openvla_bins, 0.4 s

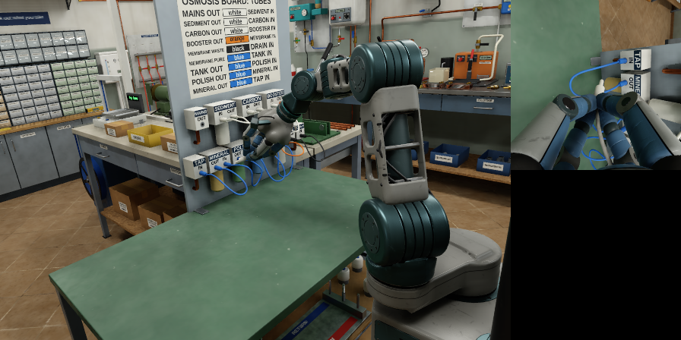R -10 -48 1038, -54 58 61, 12 -67 73, 3, tips 0 -8 160, 11 0 160, 0 13 160, -12 0 161. Base. Camera 538, -8 -94 -34

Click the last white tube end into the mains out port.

106 100 128 80 190 195 0 128 128 128 128 128 128 128 127 128 128 128 128 128 128 128
